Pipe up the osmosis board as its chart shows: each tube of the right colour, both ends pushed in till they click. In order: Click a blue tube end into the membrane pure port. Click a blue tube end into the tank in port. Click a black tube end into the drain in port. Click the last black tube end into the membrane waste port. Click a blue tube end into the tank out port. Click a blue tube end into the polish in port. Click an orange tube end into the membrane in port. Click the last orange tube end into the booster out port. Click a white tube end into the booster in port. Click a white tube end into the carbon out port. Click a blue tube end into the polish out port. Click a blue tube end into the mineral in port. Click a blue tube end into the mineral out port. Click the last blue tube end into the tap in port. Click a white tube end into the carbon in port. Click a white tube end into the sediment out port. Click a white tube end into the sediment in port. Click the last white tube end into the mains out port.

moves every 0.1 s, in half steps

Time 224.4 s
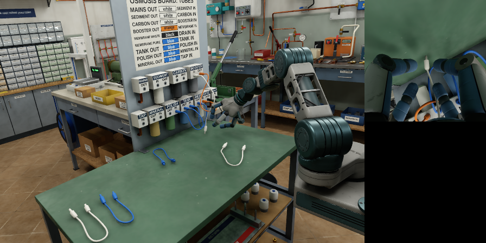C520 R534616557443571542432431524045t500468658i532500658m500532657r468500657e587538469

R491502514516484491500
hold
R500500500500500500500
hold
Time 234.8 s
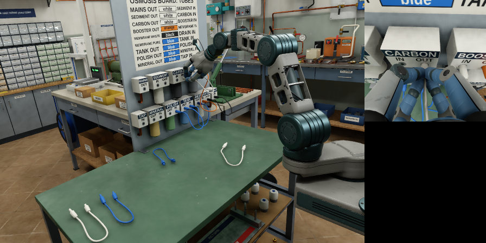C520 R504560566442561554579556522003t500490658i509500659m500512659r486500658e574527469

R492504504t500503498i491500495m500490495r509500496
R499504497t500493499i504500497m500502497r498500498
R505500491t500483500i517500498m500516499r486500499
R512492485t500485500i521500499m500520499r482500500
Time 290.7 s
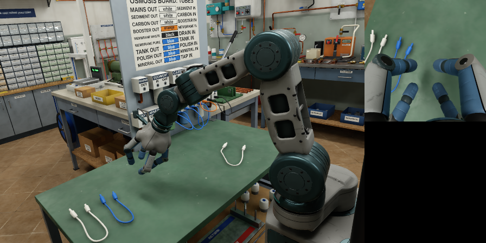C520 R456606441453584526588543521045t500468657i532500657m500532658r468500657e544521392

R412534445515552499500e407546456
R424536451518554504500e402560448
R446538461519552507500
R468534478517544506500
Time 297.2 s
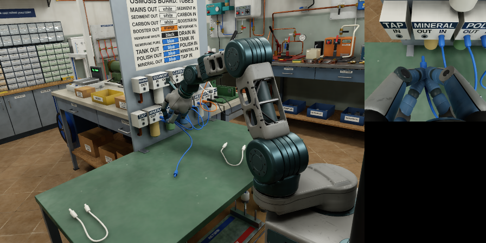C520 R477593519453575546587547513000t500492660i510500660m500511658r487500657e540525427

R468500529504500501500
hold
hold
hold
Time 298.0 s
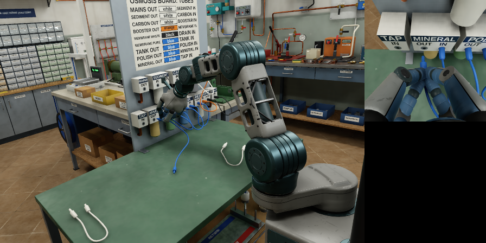C520 R474593523452574547587547514000t500492660i510500660m500511658r487500657e538527431

R491504507499504502500
R484508514501508503500
R482510515501510503500
R484508514501508503500
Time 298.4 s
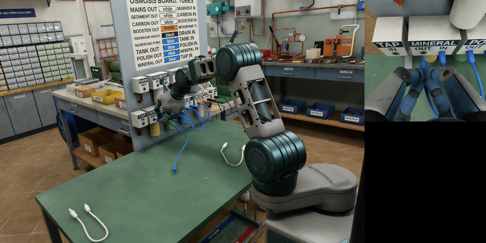C520 R470595525454573550587549510000t500492660i510500660m500511658r487500657e536528432

R490506511
R493508508
R494510504
R497508503
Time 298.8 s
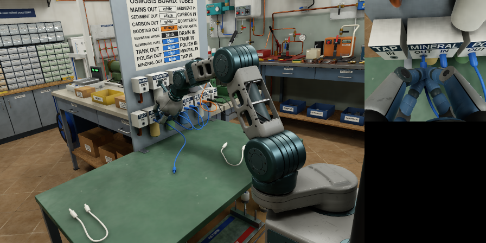C520 R469597527454573551587549509000t500492659i510500660m500511658r487500657e534529434

R496504505
R496500505
hold
hold
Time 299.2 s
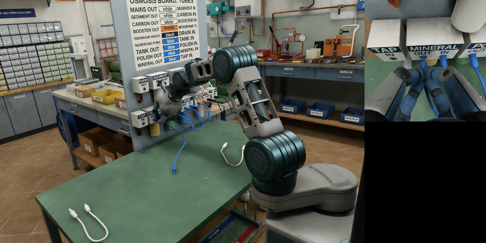C520 R468597527454573551587549509000t500492659i510500660m500511658r487500657e534530435

hold
R497498503
R494496506
R493498508
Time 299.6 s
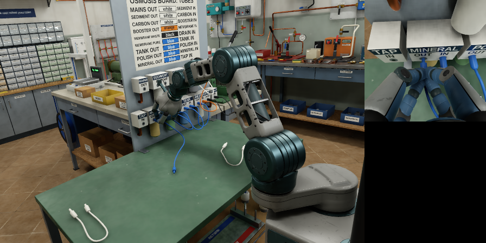C520 R468596528454573551587549509000t500492659i510500660m500511658r487500657e534530435

R493500508i479500488
Rt500508494i486500491m500491494r509500495
R497500503t500495499i499500495m500501498r500500498
Rt500489499i509500498m500508500r494500500
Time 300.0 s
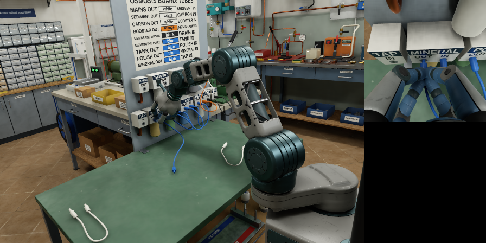C520 R467596528454573551587549509004t500489658i512500659m500513657r486500657e533530436

Rt500488500i509500498m500508500r494500501
Rt500493499m500508500r494500501
Rm500504500r497500500
Ri501500500m500501500r499500500
hold
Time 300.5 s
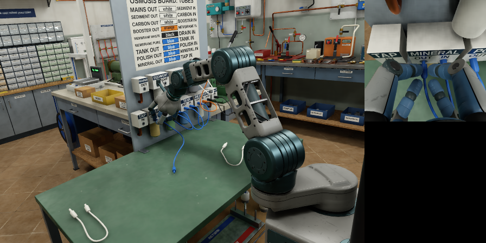C520 R467596529454573551587549509021t500481657i520500657m500521657r480500657e533530436

R501504498503498503500
R501510496505494504500
R502512494506494506500
R499512496506494506500
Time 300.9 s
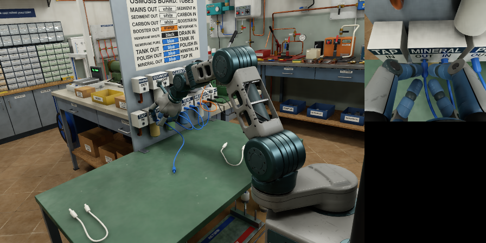C520 R467598528450570552585551513020t500481657i520500657m500520657r480500657e534530435

hold
R501502498
hold
Rt500505500i495500500m500496500r505500500
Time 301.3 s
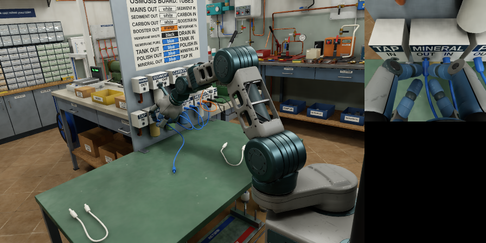C520 R467599527448568552584552515020t500481657i519500657m500520657r480500657e535530435

hold
Rt500505500i495500500m500496500r505500500
Rt500505500m500496500r505500500
Rt500505500i500500499m500496500r505500500
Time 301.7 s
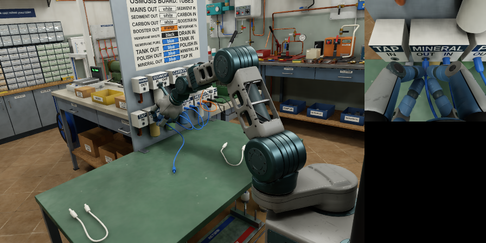C520 R467599527448568552584552515010t500486658i516500658m500516657r485500657e535530435

Rt500500499m500496500r505500500
Rt500499499m500495500r505500500
Rm500494500r506500500
Rm500494499r502500499
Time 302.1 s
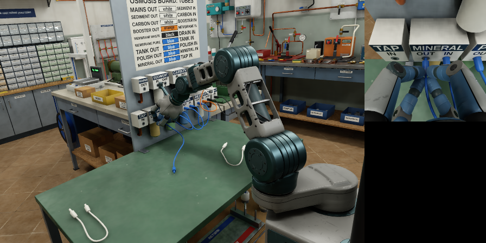C520 R467599527448568552584552515008t500486657i516500657m500514659r488500659e535530435

Ri501500501
Rt500503498i496500498m500492495r509500495
Rt500504500i496500500m500496498r508500498
Rr505500499
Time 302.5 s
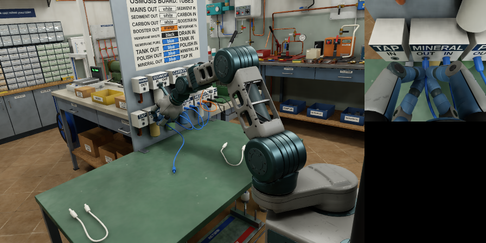C520 R467599527448568552584552515006t500488657i514500657m500513659r488500659e535530435

Ri502500501m500497499r502500499
Rt500502499i496500498m500491496r509500496
Rt500505497i492500496m500487494r513500494
R496500505r513500494
R493500508
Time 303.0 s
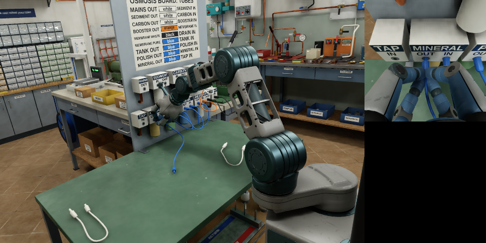C520 R467598527448568552584552515004t500489657i512500656m500513659r488500659e535530435

R492500510
R489498513
R486498514502498501500
R484498514
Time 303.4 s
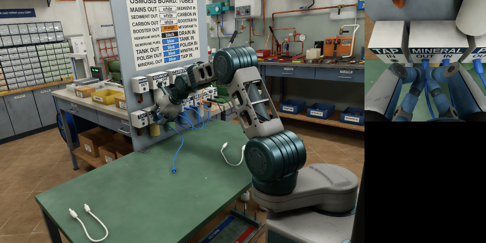C520 R467598528449569551584552515004t500490657i511500656m500513659r488500659e534531436

R484500514
R487500512
hold
R489502513
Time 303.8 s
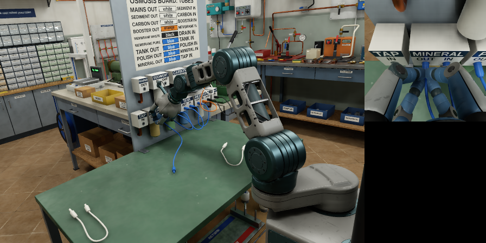C520 R466598529448569551584552515004t500490656i511500656m500513659r488500659e534531437

Rt500498501i498500502m500497499r504500498
hold
Ri500500501
Rt500503498i498500498m500490495r510500495
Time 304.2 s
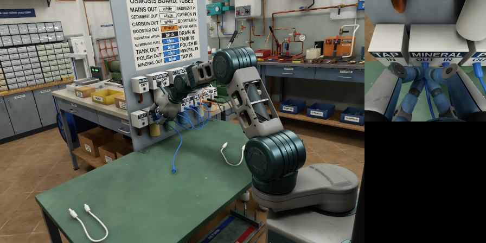C520 R466598529448568552584552515007t500487658i510500657m500514660r487500659e534531437

R488504510t500506497i495500496m500487493r514500493
Ri495500497m500487494
R494502506t500501499i500500499m500493496r508500496
R500502500t500490500i511500501m500506498r494500498e503504492
R506500494t500484501i520500502m500517499r482500499
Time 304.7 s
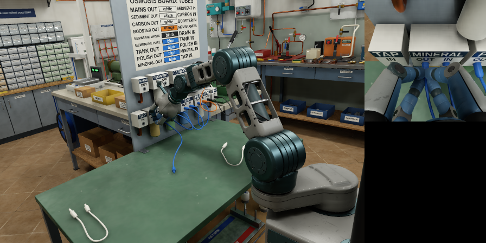C520 R466598529448568552584552516008t500487657i512500656m500514658r487500658e534531437

R514494486t500481501i521500502m500519499r480500499
R523478477i514500501
R531466468t500494500i506500500
R525466473507492492500m500502500r498500500
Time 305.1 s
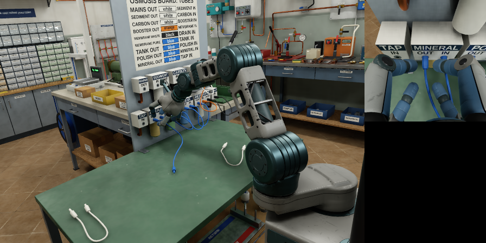C520 R470594525448568552584552516044t500468658i532500658m500532658r468500658e537528431

R515474482518484481500
R509482488528474470500
R509484486534468464500
R508488484536464460500
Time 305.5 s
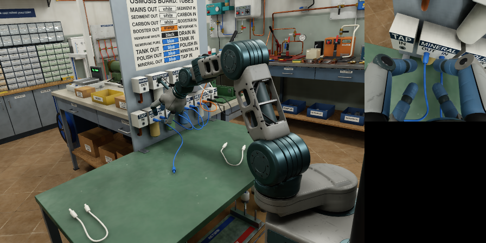C520 R473589521452567556587531539045t500468658i532500658m500532658r468500658e539526425

R508492484535462455500
R505494485534460453500
R505496485534460453500
R504500484531460454500
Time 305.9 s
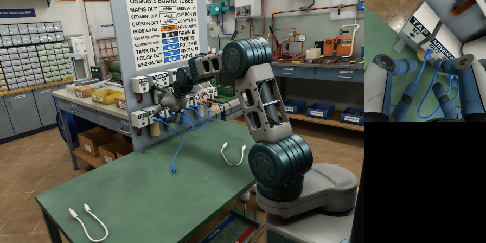C520 R475588518457568560575489565045t500468658i532500658m500532658r468500658e539525420

R504500484530460453500
R505500485530460451500
R505502485528460451500
R502506484527460450500
